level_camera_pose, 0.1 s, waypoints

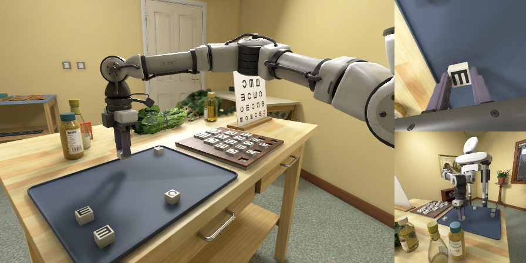R -210 231 575, 0 100 0, 70 1 -72, 30. Base. Camera 288, 0 29 96, 100 -1 0
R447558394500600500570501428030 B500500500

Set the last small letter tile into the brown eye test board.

R467556404500600500570500428000
